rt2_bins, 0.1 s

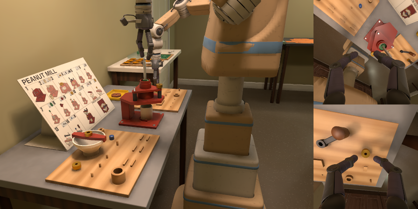R 409 -371 66, 0 0 -100, 10 -100 0, 38, tips 0 -28 146, 0 27 147. L 332 94 319, 0 -1 -100, 66 -75 0, 38, tips 0 28 146, 0 -27 146. Base. Camera 64 969 478, 23 -90 -37, -97 -24 -2

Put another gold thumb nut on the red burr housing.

0 128 128 128 128 128 128 176 128 128 128 128 128 128 130 134 124 128 128 131 179 128 128 128 128 128 128 128 128 128
